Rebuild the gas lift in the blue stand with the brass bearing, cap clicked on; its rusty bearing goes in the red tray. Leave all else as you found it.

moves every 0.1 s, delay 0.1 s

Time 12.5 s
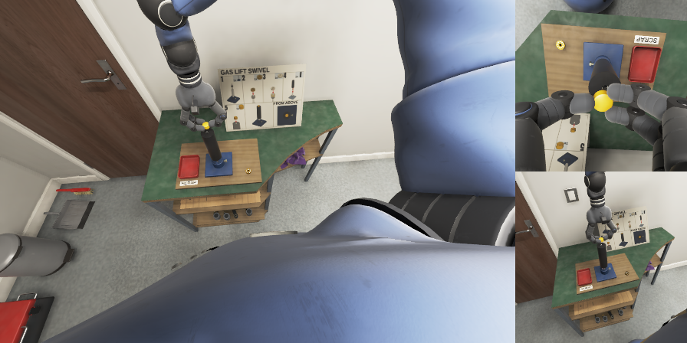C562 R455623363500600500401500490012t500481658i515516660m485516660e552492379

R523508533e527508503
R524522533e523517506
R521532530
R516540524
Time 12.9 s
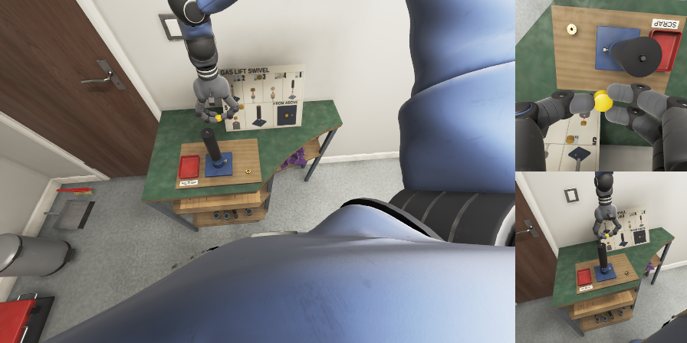C562 R464632377500600499401500489012t500481658i515516660m485516660e562498381

R514545520e507531511
R512547516e504531510
R510547514e502533510
R509549512e502536510
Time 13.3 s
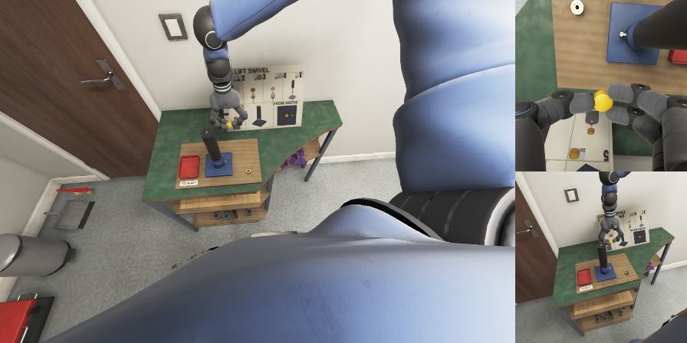C562 R470652385500600499401500489012t500481658i515516660m485516660e563511385

R508548511e501536509
R507548509e499535508
R506546507e496531506
R504539505
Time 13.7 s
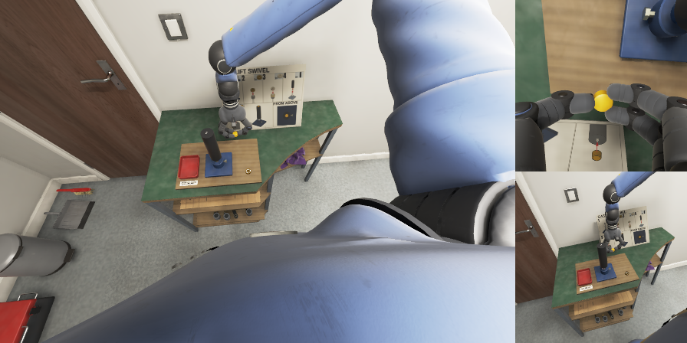C562 R473674390500600499401500489012t500481658i515516660m485516660e562525389

R502530502
R500519500e500521503
R499512499e503520502
R499505500e503512501
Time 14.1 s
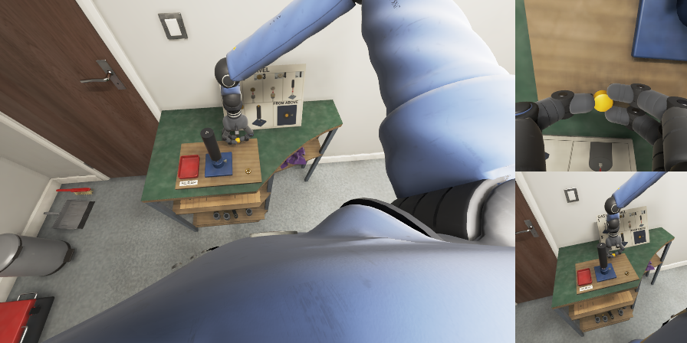C562 R474683391500600500401500489012t500481658i515516660m485516660e562534390

Re504507501
hold
hold
R499504499t500511495i500488493m500488493e503510501
